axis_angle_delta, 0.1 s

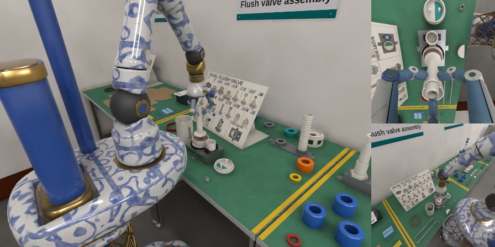R 390 109 190, 0 -1 -100, -85 53 0, 20, tips 0 -19 131, 15 9 132, -16 9 132. Base. Camera -153 -575 593, 51 74 -45, 80 -60 -8

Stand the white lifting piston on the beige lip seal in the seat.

position: 0.0 -0.1 -0.9; rotation: 0.54 -0.84 0.02 0.3; gripper: 0.5; thumb: 0.0 1.3 -1.0; index: -2.1 -1.2 -1.8; middle: 2.0 -1.2 -1.7
base: 0.0 0.0 0.0
